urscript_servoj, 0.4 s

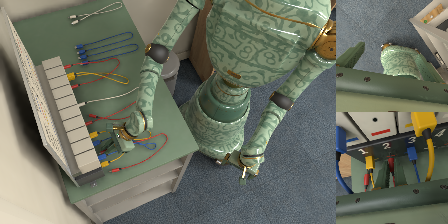R joints 47 13 -36 61 16 -83 89, 667 -285 889, 58 -41 -70, -58 -82 1, 11. L joints 17 -4 -3 90 42 -128 49, 431 198 789, 0 0 -100, 0 -100 0, 110. Torso joints 383. Base. Camera 934 40 2041, -42 -16 -89, -50 87 8
servoj([0.8218, 0.2343, -0.6321, 1.0641, 0.2776, -1.4445, 1.5481]) # right
rq_move(229) # right
servoj([0.2958, -0.0740, -0.0596, 1.5717, 0.7384, -2.2369, 0.8607]) # left
rq_move(0) # left
set_torso([0.383])
set_base([0.000, 0.000, 0.0000])

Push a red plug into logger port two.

servoj([0.8696, 0.2272, -0.6431, 0.9661, 0.2725, -1.3716, 1.5156]) # right
rq_move(255) # right
servoj([0.2986, -0.0739, -0.0606, 1.5668, 0.7375, -2.2353, 0.8608]) # left
set_base([0.000, 0.000, 0.0002])
